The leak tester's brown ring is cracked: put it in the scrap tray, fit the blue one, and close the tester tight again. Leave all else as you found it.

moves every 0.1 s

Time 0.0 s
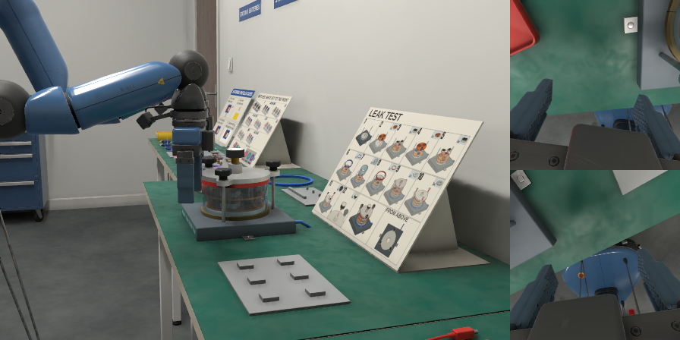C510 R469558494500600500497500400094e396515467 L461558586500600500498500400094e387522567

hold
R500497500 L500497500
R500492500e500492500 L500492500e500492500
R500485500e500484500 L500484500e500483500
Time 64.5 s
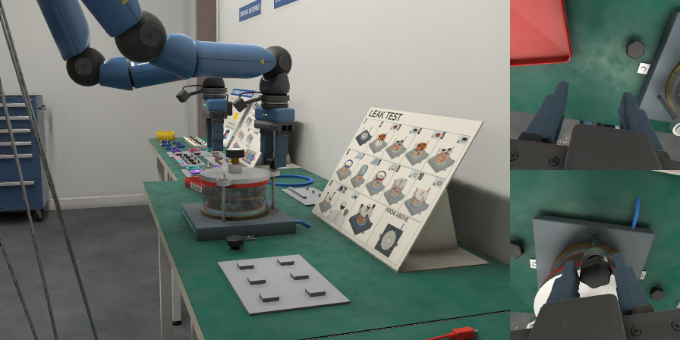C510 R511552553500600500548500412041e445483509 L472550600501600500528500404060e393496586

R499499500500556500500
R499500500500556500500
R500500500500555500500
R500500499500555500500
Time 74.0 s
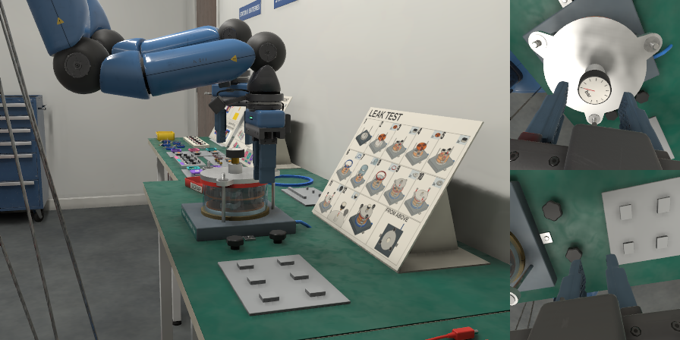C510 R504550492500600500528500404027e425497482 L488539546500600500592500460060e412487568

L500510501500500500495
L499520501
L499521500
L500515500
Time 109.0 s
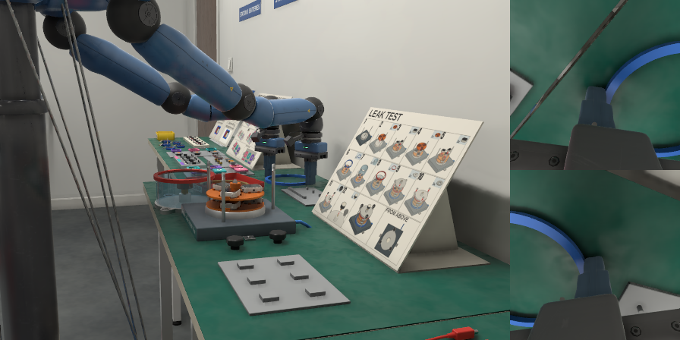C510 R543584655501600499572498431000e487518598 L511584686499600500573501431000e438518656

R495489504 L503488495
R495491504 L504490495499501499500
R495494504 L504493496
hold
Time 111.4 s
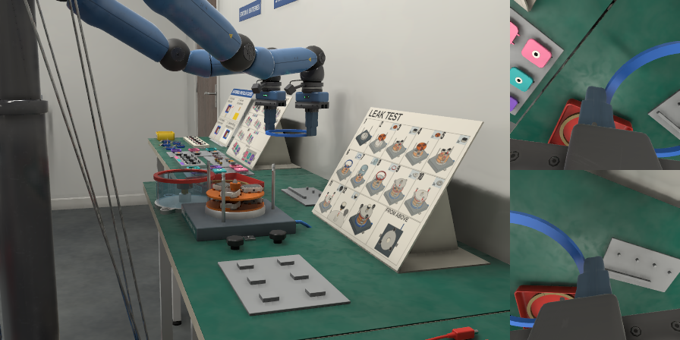C510 R543545655501600499572498430000e487486598 L511545686499600501572501431000e438486655

R496479504e500479501 L504478496e500480499
R496479504e500479501 L504478495e500480499
R496479504e499479501 L504478495e500480499
R495480504e499479501 L504479495e500480499
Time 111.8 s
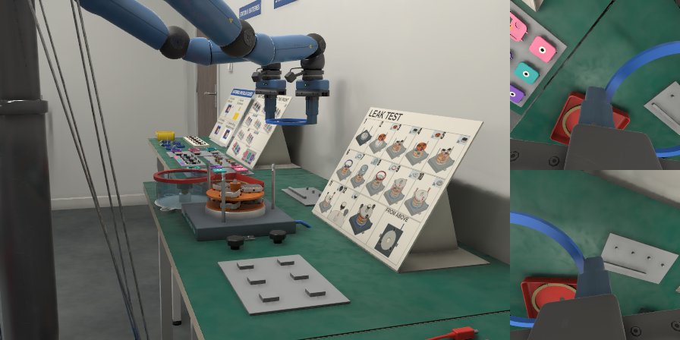C510 R543536655501600499572498430000e487477598 L511536685499600501572501431000e438477655

R495479504e499479501 L504478495e500480499
R495479504e499479501 L504478496e500480499
R495479504e499479501 L504478496e500480499
R495480504e499479501 L504479495e500480499
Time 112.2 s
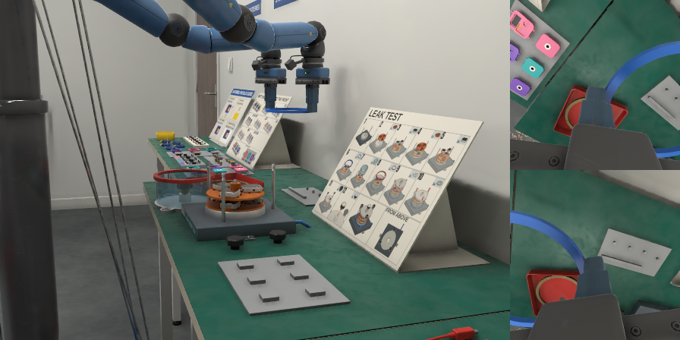C510 R543527655501600499572498430000e487468598 L511527686499600501572501431000e438468655

R496480504e500479501 L504479495e500480499
R496483504e500479501 L504482495e500480499
R495487504e500481501 L504486496e500482499
R495492504e499489501 L504492496e500489499
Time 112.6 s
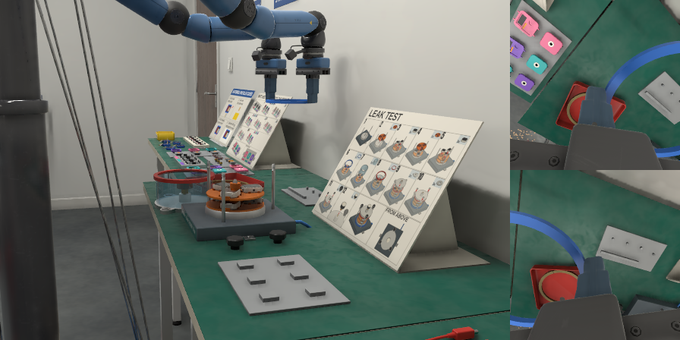C510 R543521655501600499572498431000e487459598 L511521686499600501572501431000e438459655

hold
L504498495
hold
hold
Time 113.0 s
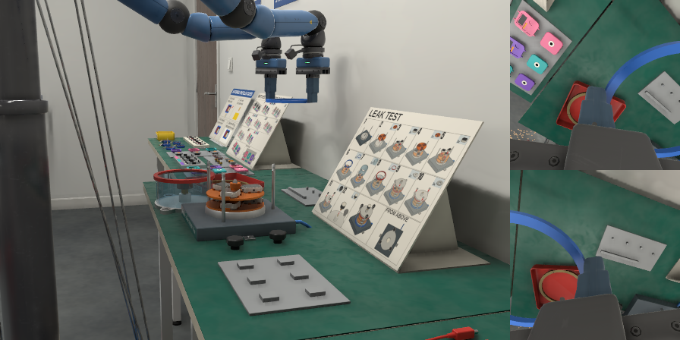C510 R543521655501600499572498430000e487459598 L511521686499600501572501431000e438458655

hold
R486503496501501501500 L496502488499501498500
R476509486501502501500 L487507480499503498500
R467514476502503502500 L479513471499504498500
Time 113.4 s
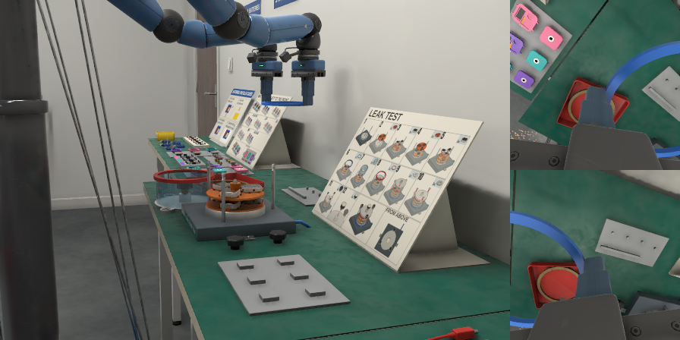C510 R538524650502600499570498429000e483467594 L507524681499600501571501430000e434465653

R461516470502504502500 L474515465499505498500
R457518467501504501500 L471517463499505499500
R457519467501504501500 L470517463498505499500
R458519468501504502500 L470518463498506499500
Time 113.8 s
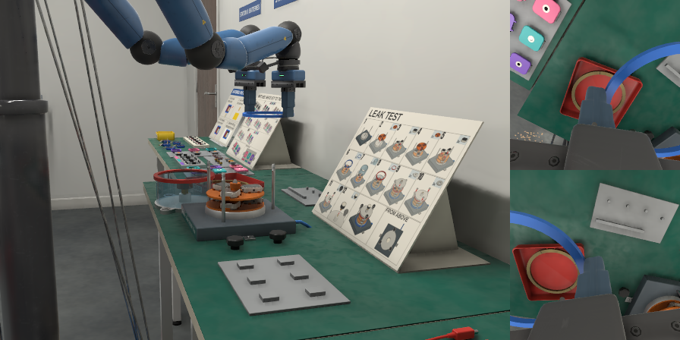C510 R521532634502600499565498424000e468486580 L493532667499600501566501425000e420482644

R458519469501504502500 L471518463498506499500
R461517471501504502500 L474517466498505499500
R466514475501503502500 L478514469498504499500
R474510483501502502500 L485510476498503498500
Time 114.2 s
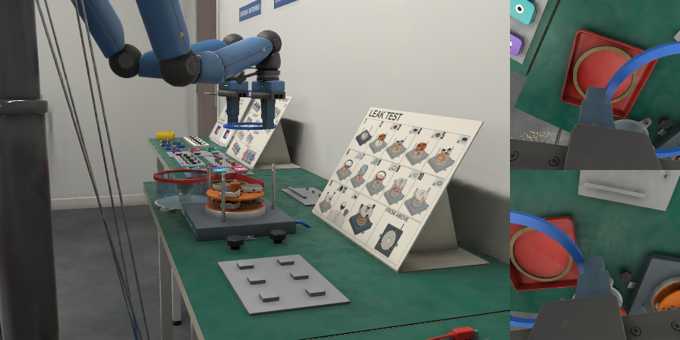C510 R507539621502600498560498420000e455496565 L481539655499600501561502421000e406491637

R482507491 L492506483498503498500
R489504499 L498503489
R494501503
R496500505502500501500 L503499495
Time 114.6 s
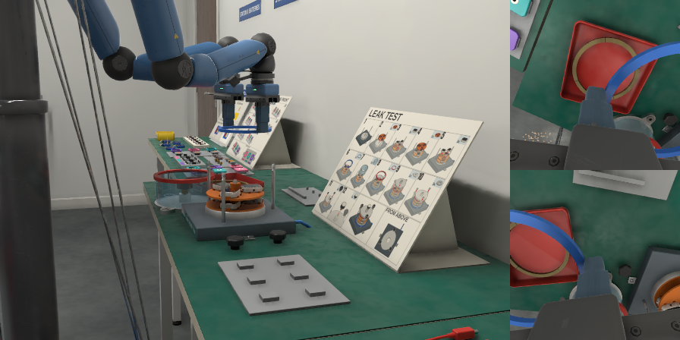C510 R505540618501600498560498420000e451497561 L479540653499600501560501420000e402493635

hold
hold
hold
B498498498
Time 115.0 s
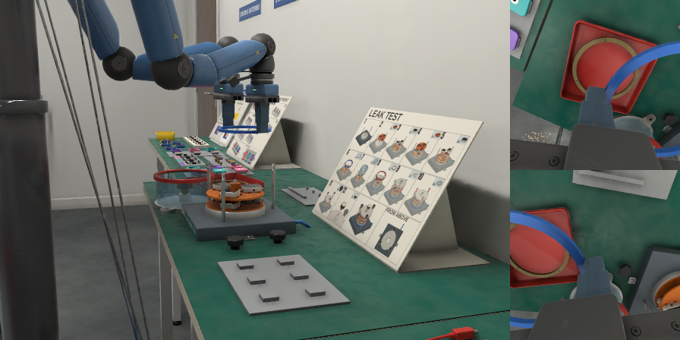C510 R504540618502600498559497419000e451497561 L478540653499600501560501420000e402493635

B493494492
B486488483
R497498502 B478482475
B472477468
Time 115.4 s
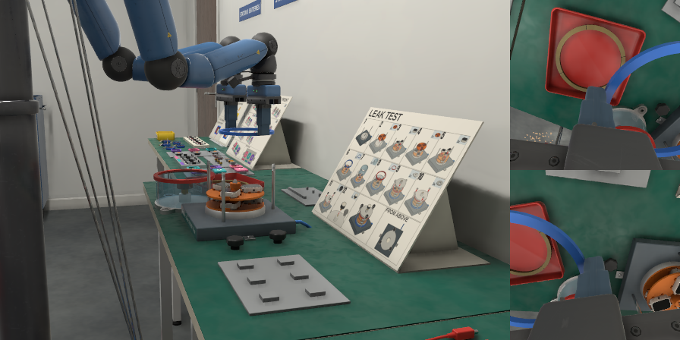C510 R505541603501600497554497416000e449497551 L481541639499600500555501417000e403493627

B467474462
B463471458
B461470456
B461470455
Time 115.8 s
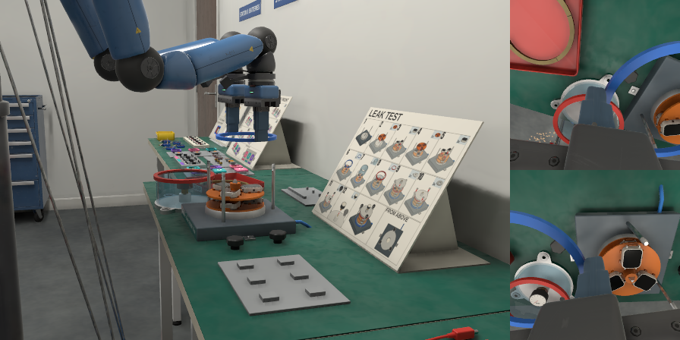C510 R503540565501600498543498410000e440497523 L484540604499600501544502410000e405493604

B463471457
B466473460
B470477465
B476481471
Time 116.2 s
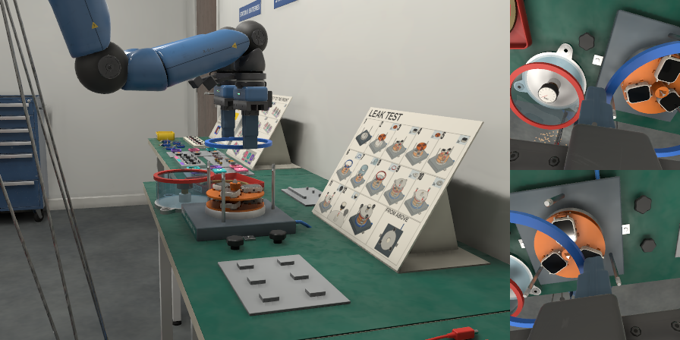C510 R496540533501600498532498405000e429497498 L482540574499600502533502406000e404493583

B483485479
B490491488
hold
hold
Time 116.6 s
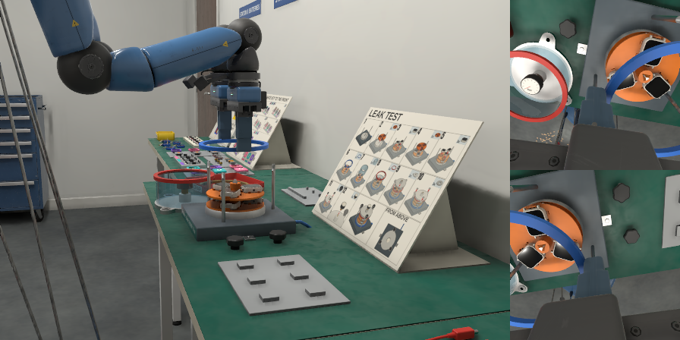C510 R494540525501600498529498404000e425497490 L481540567499600502530502405000e403493575

L503500497
hold
hold
hold
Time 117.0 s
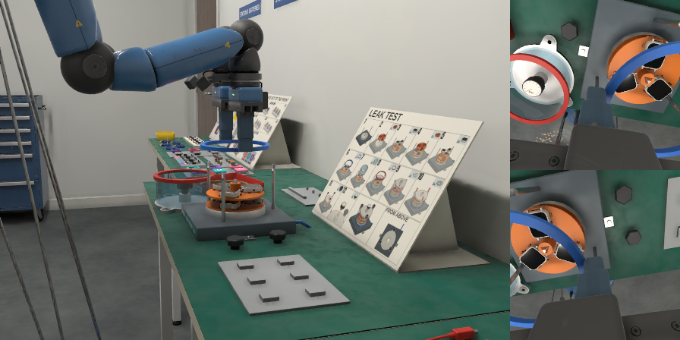C510 R495540526501600498529497404000e425497490 L482540568499600501530501405000e403493576

hold
hold
hold
hold
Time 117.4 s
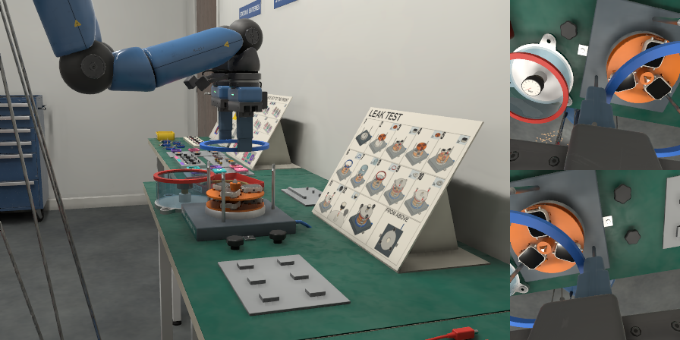C510 R494540526501600498529497404000e425497490 L481540567499600501530501405000e403493575

hold
hold
hold
hold
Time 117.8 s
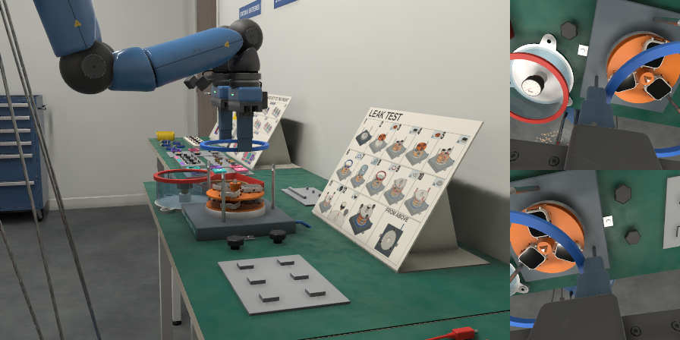C510 R494540525501600498529497404000e425497490 L481540567499600501530501405000e403493576

hold
hold
hold
hold
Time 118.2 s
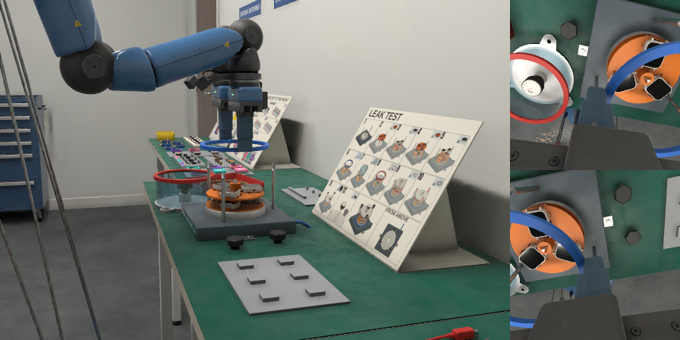C510 R494540526501600498529497404000e425497490 L482540567499600501530501405000e403493576

R499511504 L502511493
R499525504 L503524492
R499536504 L502536492
R499542505 L502542493
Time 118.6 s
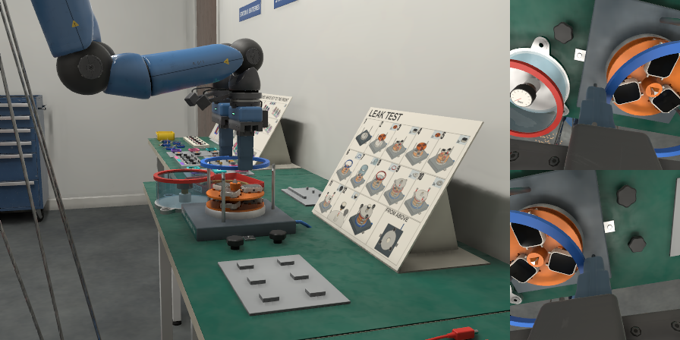C510 R495553525501600498529498404000e424498489 L482553567499600501530501405000e403493575

R499542506 L502541494
R498538506 L503536494
R498531505 L503530494
R498526505 L502525494
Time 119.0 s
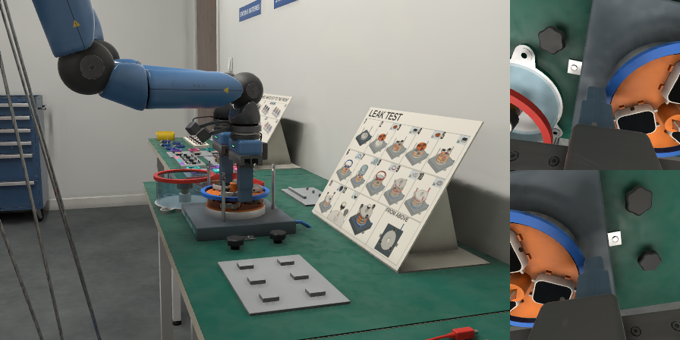C510 R495569525501600498529498404000e424498489 L482569567499600501530501405000e405493575

R499523506 L502522494
R499520506 L502520494
R499515506 L503515494
R499510506 L503509494
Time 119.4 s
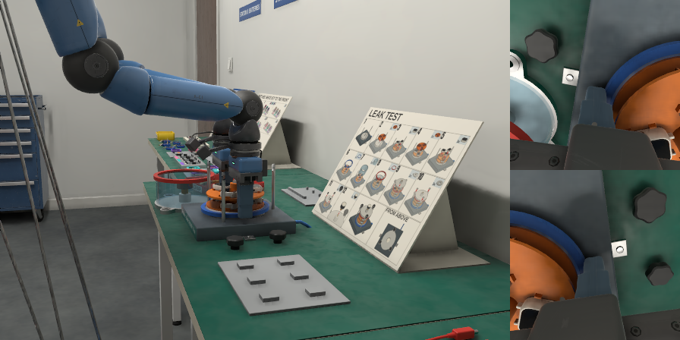C510 R495577525501600498529498404000e426497490 L482577567499600501530501405000e407491575

R499506505 L503504494
hold
R499500503 L502499496
R500499501 L501499499
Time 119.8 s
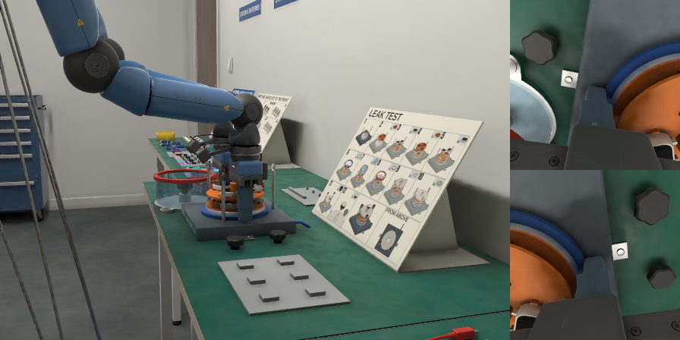C510 R495578525501600498530498404000e426497490 L482578567499600501530501405000e408491575

R501499499 L500499501
R501500497 L500499502
L499500503
L499500501500500500500
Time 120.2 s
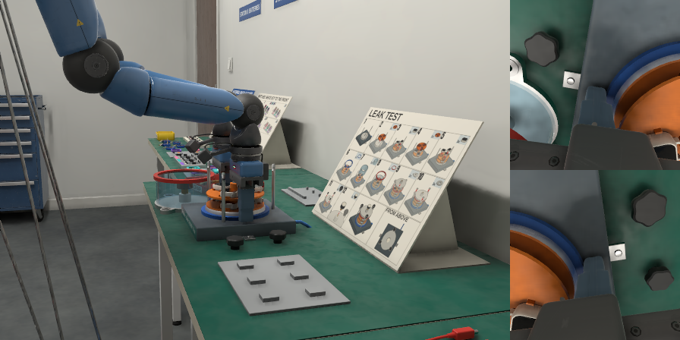C510 R495578524501600500530499404000e426497490 L482578568500600499530499404000e407491576

hold
L500499500
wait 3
R500499500 L500500501
hold
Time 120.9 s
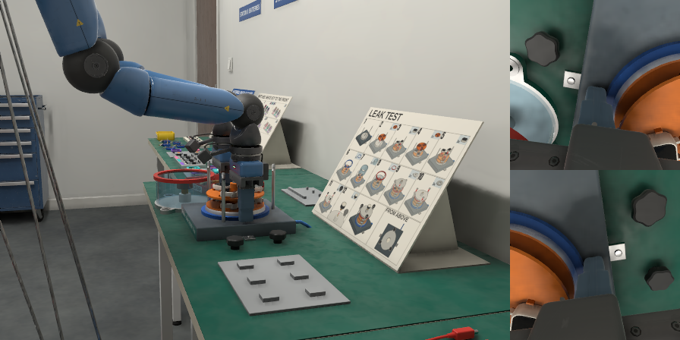C510 R495578524500600500530500405000e426497490 L482578568500600500530500404000e407491576

hold
hold
R500488500 L500490500
R500475500 L500480500500500500526
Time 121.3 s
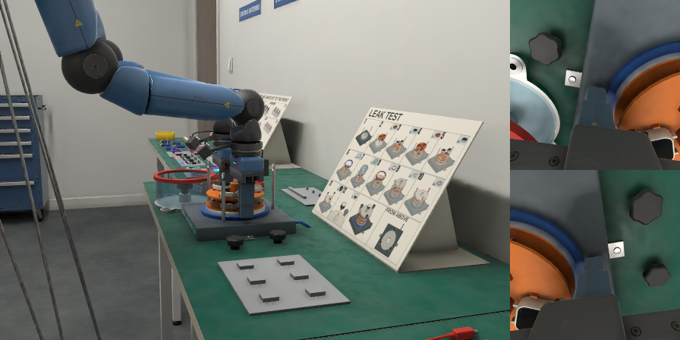C510 R495574524500600500530500405000e426497490 L482575568500600500530500404000e406492576

R500465500 L499474500
R500459501500500500526 L497471502
R497454505500500499500 L493472508501500499500
R493454510 L488476515
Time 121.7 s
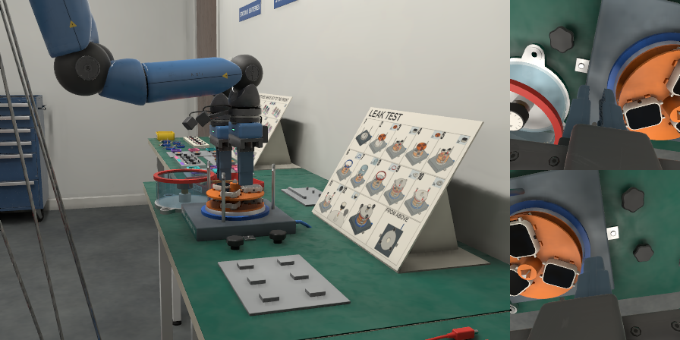C510 R494556526502600500530500405000e423498488 L480563570501600500530500404022e401494577

R485463520499501498500 L482482522502500498500
R477474531 L478487527
R472486538500500499500 L476492530502501499500
R470495541500500498500 L475496531502501498500
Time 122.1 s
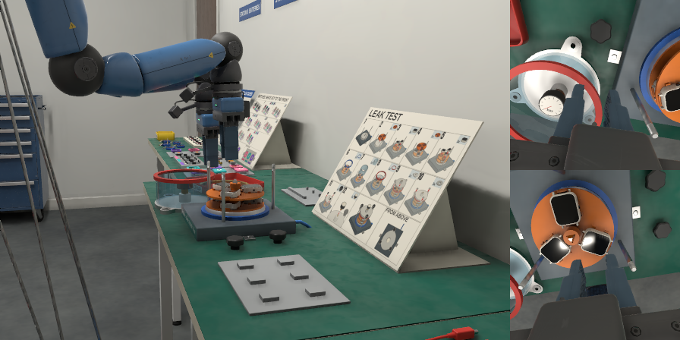C510 R484546539505600499529498404026e420498490 L470557582504600503529501404026e389498580

R470500541 L475499530
R470500541500500499500 L475500530501500499500
R470500541501500499500 L475500530502500499500
R470500541501501498500 L476501530502500499500
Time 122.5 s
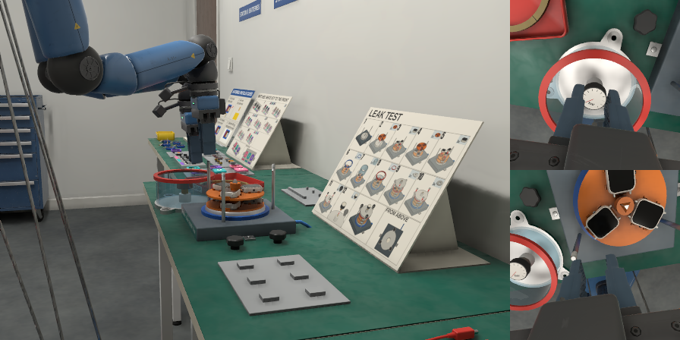C510 R471546557507600499529497404026e417498495 L459557595506600504529502404026e377500581

R470504540 L477501528502500498500
R471510538500500499500 L479502526
R479520529500500498500 L482502521501500499500
R487527518 L487502516
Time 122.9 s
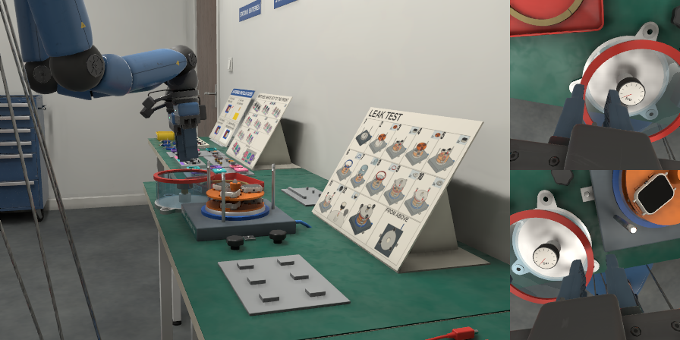C510 R460553572510599498528495404026e416497502 L450558606509599506529503404026e369501580

R494525508 L491503511501500500500
R499517502501500500500 L495503507501500500500
R500509499 L497502503
R500503499 L498501501
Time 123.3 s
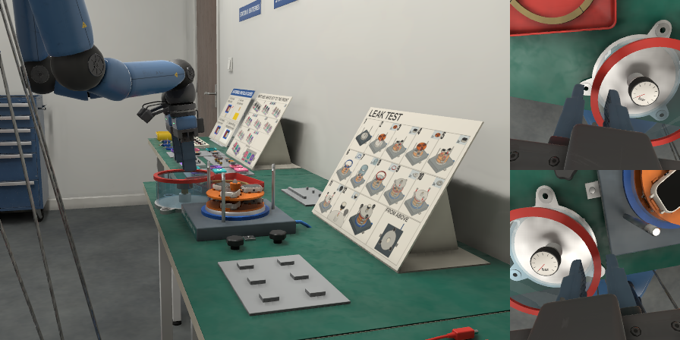C510 R459559573510599499528496404026e416496503 L448559608509599506529504404026e367501580

hold
R500500500
hold
hold
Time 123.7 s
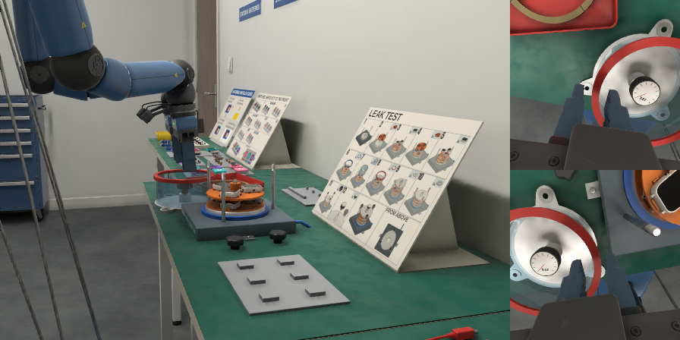C510 R459559573510599499528496404026e416496503 L448559609509599506529504404026e367501580

R500512499 L500511499
R499523498 L500522499
R499523499 L500523499
R500516500 L500517499
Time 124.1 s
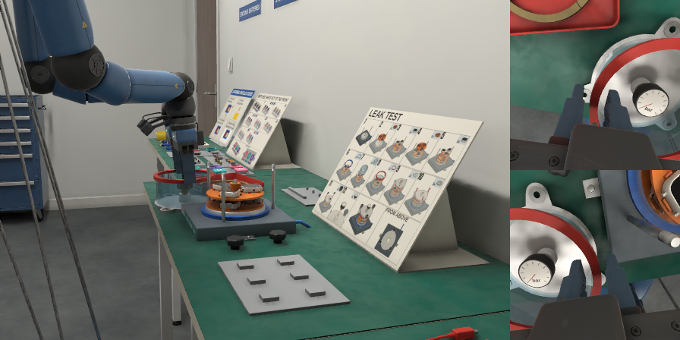C510 R459568573510599499528496404026e416496503 L448568608509599506529504404026e367501580

R500509500 L500509500
R500504500500500499474 L500503500500500500474
hold
R499499499500499500500
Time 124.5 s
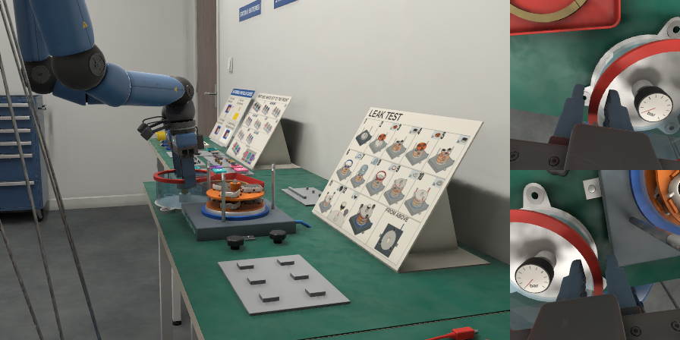C510 R459569573511599499528496404022e416496504 L448569608509599506529504404025e368501580

hold
hold
R500500500
hold
hold
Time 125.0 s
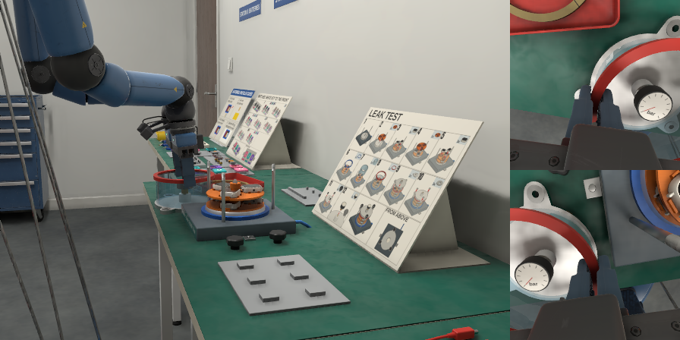C510 R459569572511599500529497404011e416496503 L448569608509599506528503404011e368501580

hold
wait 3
R500497500 L500497500
R500493500 L500493500
R500486500 L500485500
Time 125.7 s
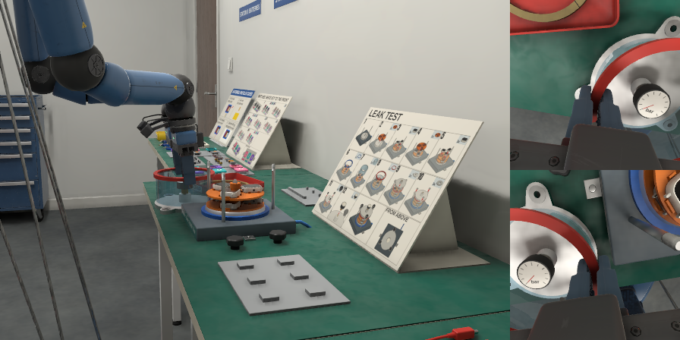C510 R459567573511599500529497404011e416496503 L448567608509599506528503404011e367501580

R500477500 L500477500
R500465499 L500465500
R500455499 L500455500
R501450498 L502450498
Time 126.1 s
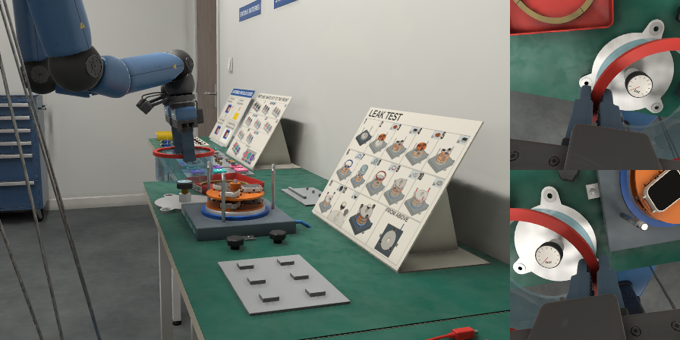C510 R459551572511599500529497404011e415497502 L448551608509599506528503404011e367501580

R505451494 L505451494
R513458484 L513458484501499500500
R521467474 L521467474
R528480465 L528480465
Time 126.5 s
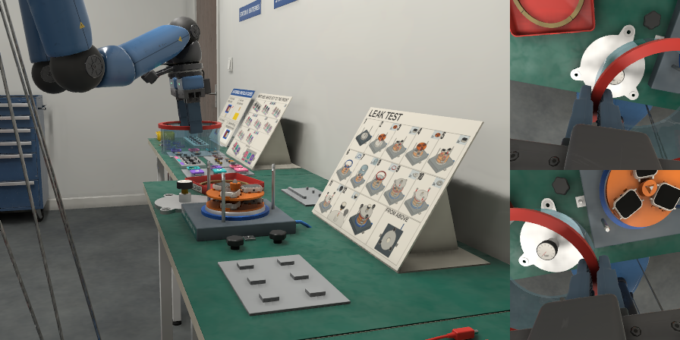C510 R466534564511599500529497404011e417497500 L455534600509599506529503404011e374501581

R531492460 L532492460
R532498458 L533498458
R532499459 L532499459
R531500459 L532499459
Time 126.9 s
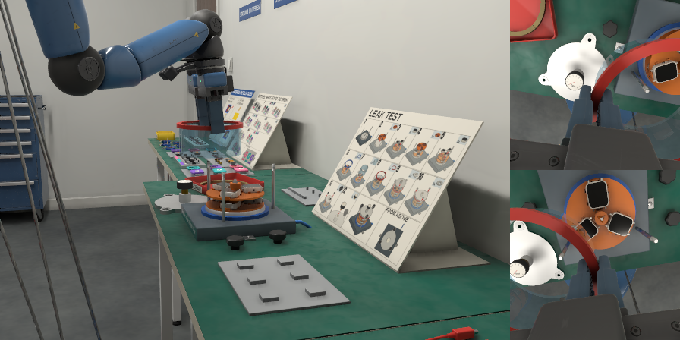C510 R480533546511599500529497404011e418498494 L469533582508599506529504404011e386499580

R531500460 L531499460
R529499463 L529499463
R525499468 L525499468
R518500477 L518499477
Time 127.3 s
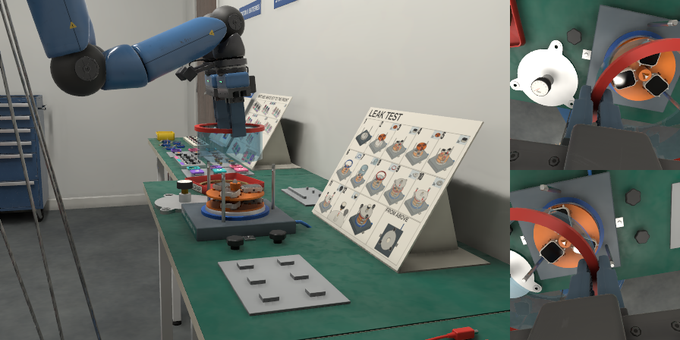C510 R492533531511599500529497404011e421498490 L481533567508599506528503404011e399495575

R511500486 L511499486
R505499493 L506499493
hold
R500499500
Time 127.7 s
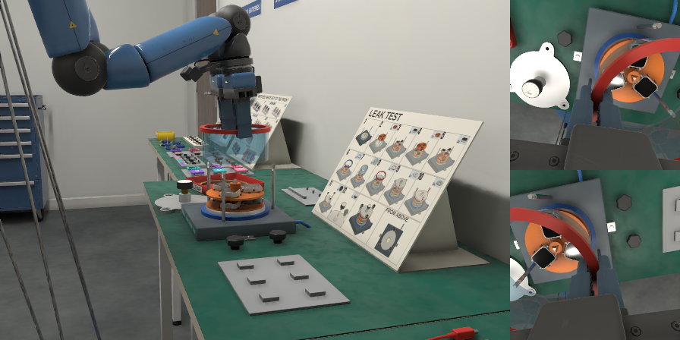C510 R494533528511599500528497404011e422498489 L483533564508599506528503404011e402494574

hold
hold
R499513500 L500512501
R499527501 L500526501
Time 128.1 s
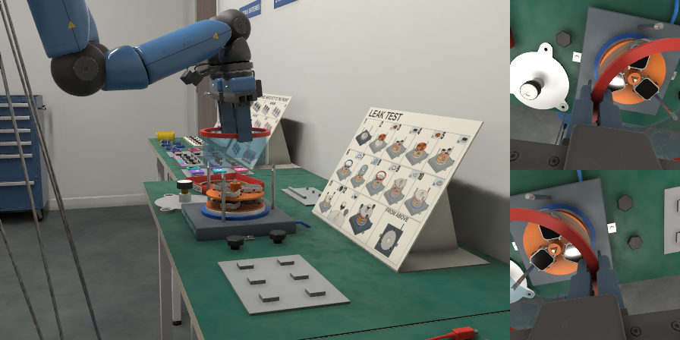C510 R494537528511599500528497404011e421498489 L483537564508599506528503404011e401494574

R499535501 L499534501
R499537501 L499537501
R498534500 L499534501
R499528500 L499528501
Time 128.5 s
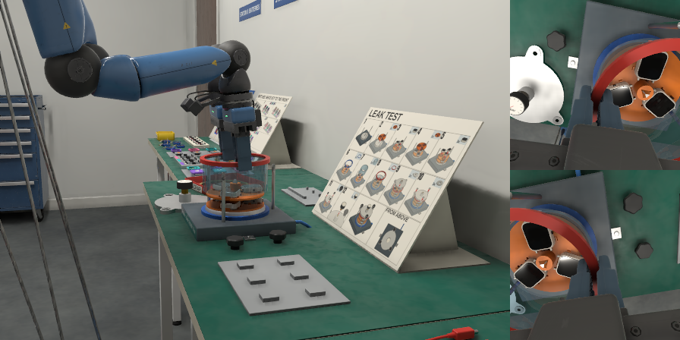C510 R494552528511599500528497404011e419499488 L483552564508600505528503404011e399495574

R499524500 L500524501
R499522500 L500521500
R499517500 L500516500
R499511500 L500510500
